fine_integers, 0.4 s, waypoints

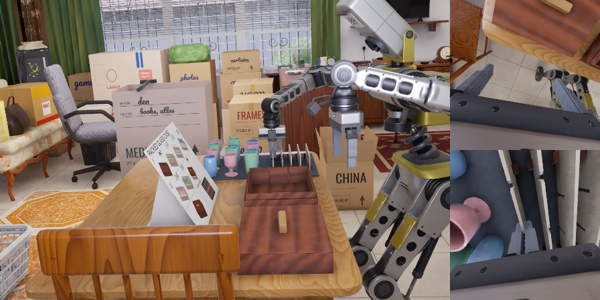R 415 -351 811, 0 0 -100, -98 18 0, 3. L 377 460 1011, 0 0 -100, -3 -100 0, 110. Base. Camera 763 1634 1354, -7 -97 -25, -99 9 -6
41530,-35126,81071,20095,-24122,-54,332,37724,45954,101143,-31386,407,-3,11000,0,0,0

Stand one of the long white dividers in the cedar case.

41663,-34563,87940,20131,-24092,-99,20,37718,45959,101142,-31387,406,-4,11000,-7,4,2
